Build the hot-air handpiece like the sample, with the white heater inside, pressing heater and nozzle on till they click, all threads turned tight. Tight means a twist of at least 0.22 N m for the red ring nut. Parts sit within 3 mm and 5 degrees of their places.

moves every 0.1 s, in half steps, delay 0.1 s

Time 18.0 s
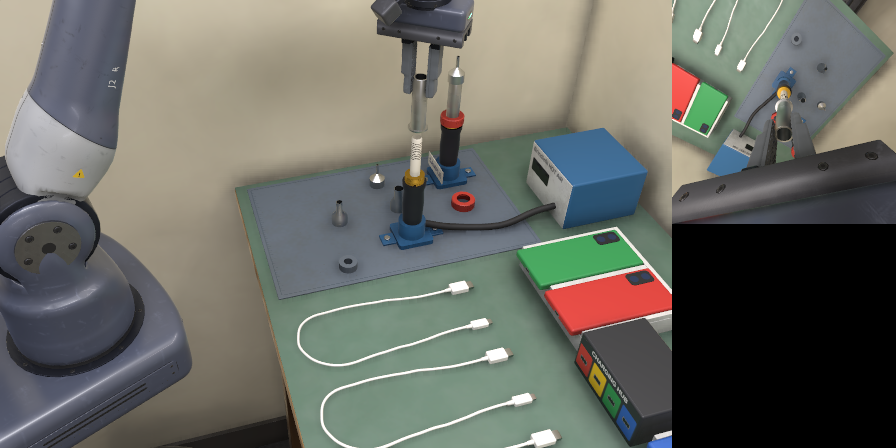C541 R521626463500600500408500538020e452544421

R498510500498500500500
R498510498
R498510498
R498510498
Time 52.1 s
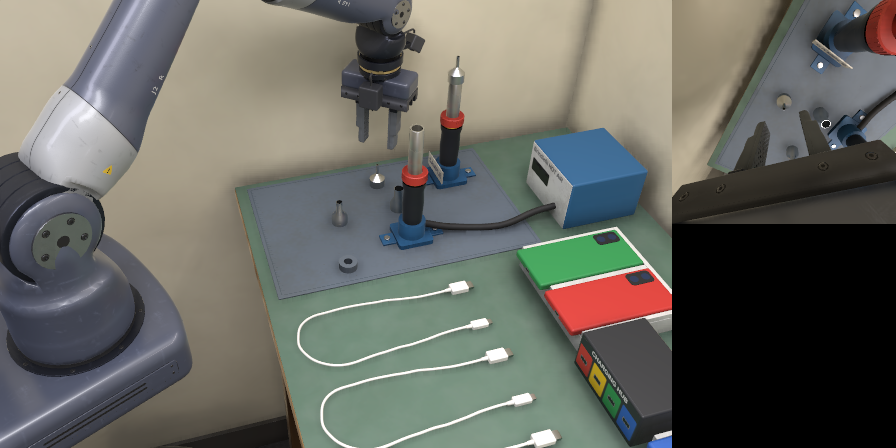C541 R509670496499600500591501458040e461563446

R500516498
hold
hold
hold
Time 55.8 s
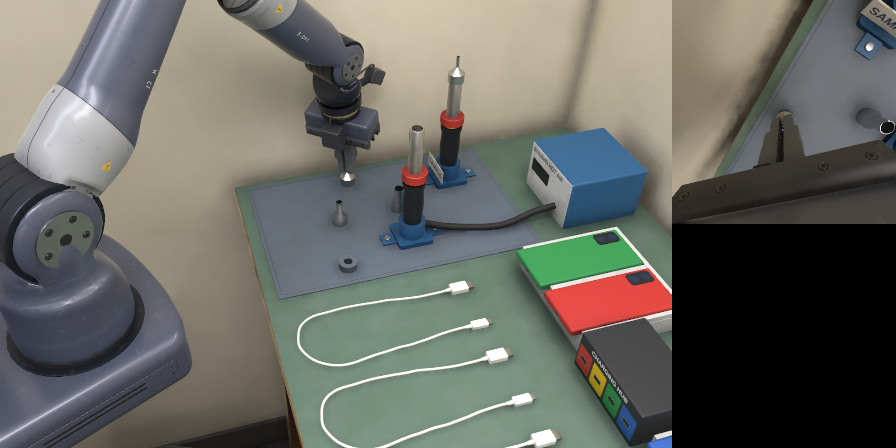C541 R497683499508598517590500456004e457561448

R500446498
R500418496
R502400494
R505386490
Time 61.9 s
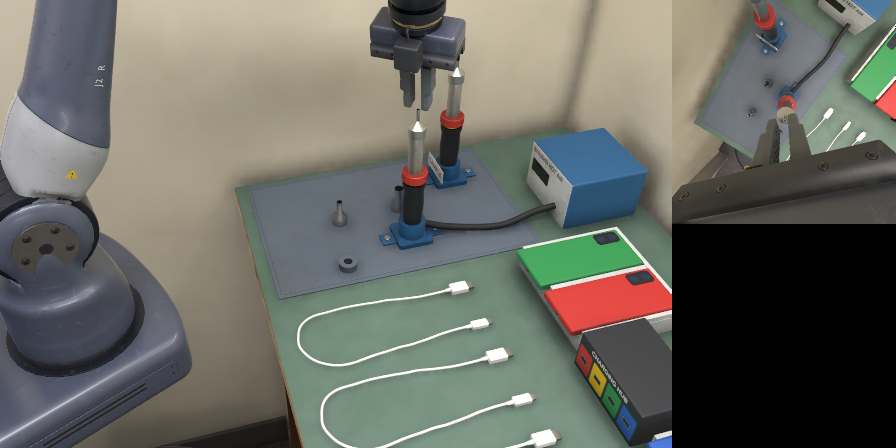C541 R520627463505599514595499469014e448541416

R444448465484428505540
R427468456486432503540
R421484450486442501540
R432498458488454501537
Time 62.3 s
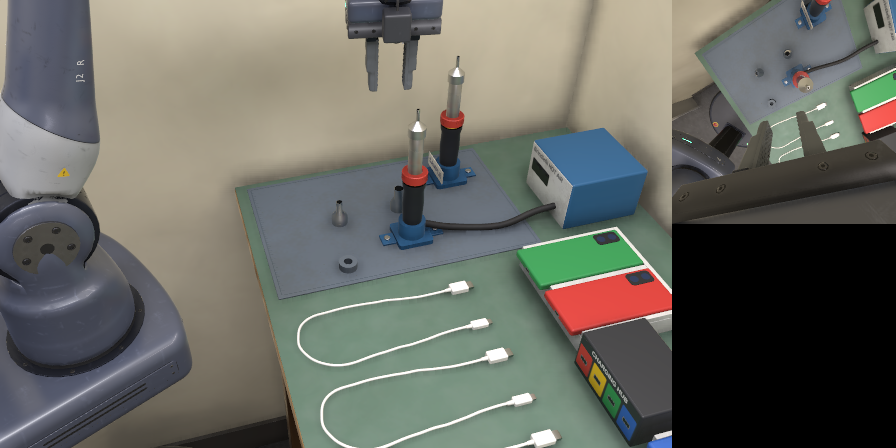C541 R506619454499600503598500518042e437536411

R452506469492468500500
R471506482496480500500
R488502493
hold
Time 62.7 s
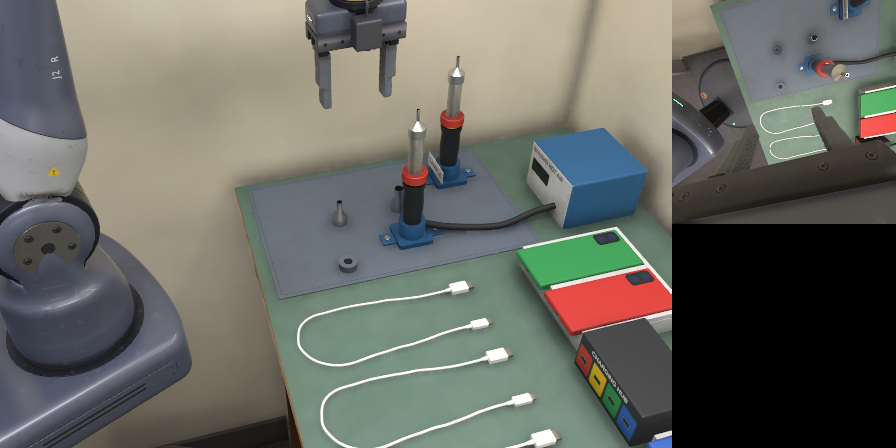C541 R499620449500600500594501534070e431535408

R502500500500500500500
hold
R500500498
hold
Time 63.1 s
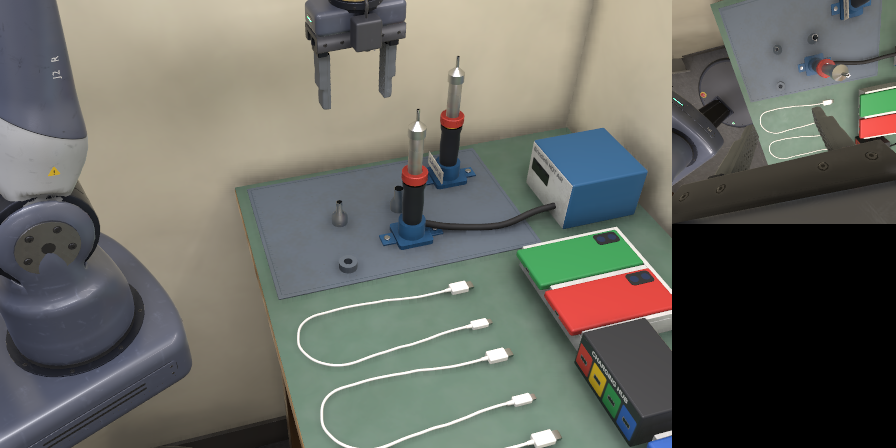C541 R499620450500600500594501534070e432535409

hold
hold
hold
hold
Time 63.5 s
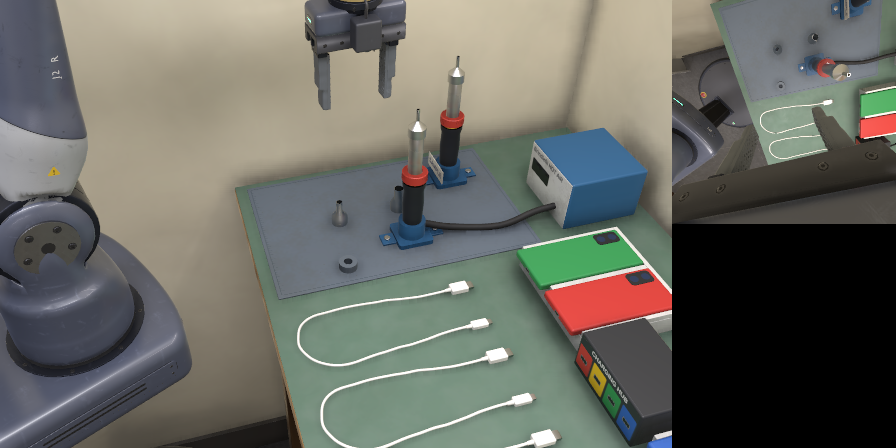C541 R499620449499600500594501534070e431535409

hold
hold
hold
hold
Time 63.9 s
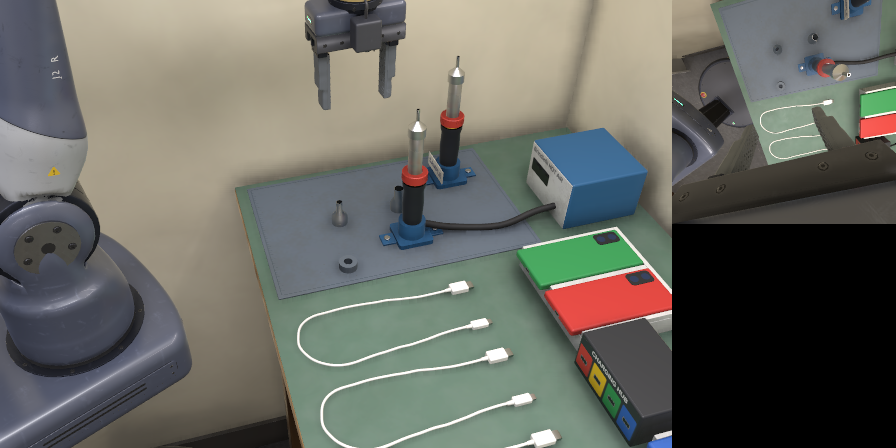C541 R499620449499600500594501534070e431535409

done
